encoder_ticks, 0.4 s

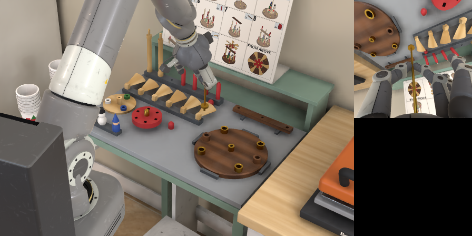R joints 14 33 14 103 -47 32 -29, 707 -89 186, 36 -20 -91, 64 76 9, 1, tips 0 -14 176, 30 94 176, 0 9 178, -30 94 176. Torso joints 790. Camera -658 -502 1095, 76 28 -59, 35 -94 2
2211,2424,2202,3214,1510,2414,1713,1,0,-14,176,30,94,176,0,9,178,-30,94,176,790

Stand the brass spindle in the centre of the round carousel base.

2179,2391,2111,3272,1499,2421,1877,0,0,-6,172,30,94,176,0,-5,171,-30,94,176,790
